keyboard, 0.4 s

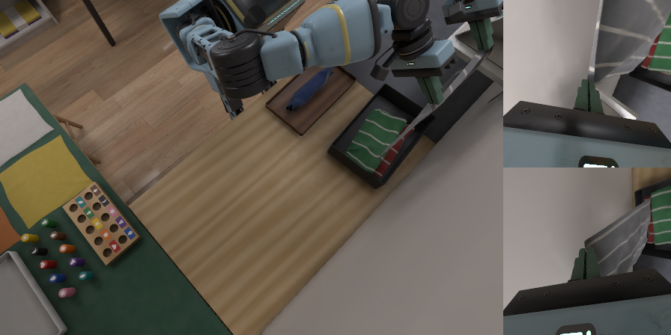R 394 547 350, 59 65 -48, -40 75 53, 2. L 540 548 495, 58 65 -49, -40 75 53, 1. Base. Camera 1004, 0 94 33, 100 0 0

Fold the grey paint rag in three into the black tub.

R> z3 L> x1 B 0 13 0.0
